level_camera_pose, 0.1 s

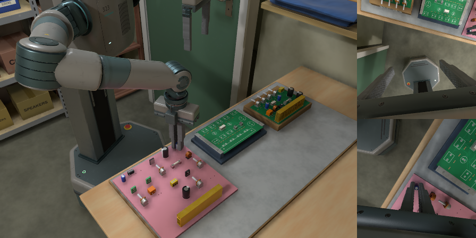R -20 717 739, 0 100 0, 90 0 -43, 11. L 52 488 1033, 0 100 0, -47 0 -88, 128. Base. Camera 753, -2 64 77, 100 2 0
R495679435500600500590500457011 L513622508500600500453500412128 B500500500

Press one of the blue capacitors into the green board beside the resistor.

R495678435498600501590502457000
